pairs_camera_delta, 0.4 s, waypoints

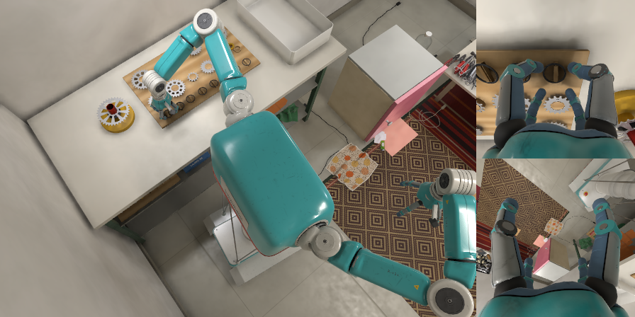R 568 140 1066, 1 37 93, -49 -81 33, 126, tips 0 -73 123, 72 0 123, 0 72 123, -72 0 123. L -313 -208 1473, 1 38 93, -12 92 -37, 53, tips 0 33 123, 33 0 123, 0 -33 123, -33 0 123. Base. Camera 1332, -1 -37 -93

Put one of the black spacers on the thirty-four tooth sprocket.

R: position x=+0 y=+0 z=+0 ring ring_x=+0 ring_y=+0 ring_z=+0 | L: position x=+1 y=+8 z=+22 grip=+1 thumb thumb_x=+0 thumb_y=+0 thumb_z=+0 index index_x=+0 index_y=+0 index_z=+0 middle middle_x=+0 middle_y=+0 middle_z=+0 ring ring_x=+0 ring_y=+0 ring_z=+0 | base forward=+0 left=+0 turn_left=+0.0
